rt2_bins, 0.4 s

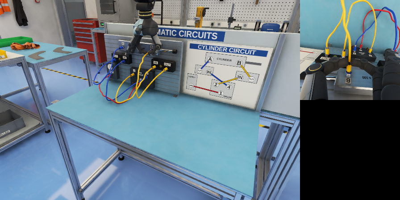R 817 -239 1035, 10 0 -99, 1 100 1, 3, tips 0 -16 156, 30 107 171, 0 10 159, -30 106 171. Base. Camera -16 -624 1268, 80 36 -48, 41 -91 -1

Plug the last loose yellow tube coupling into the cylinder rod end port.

0 145 127 129 128 128 128 255 128 131 126 128 125 130 128 123 122 128 125 129 128 128 128
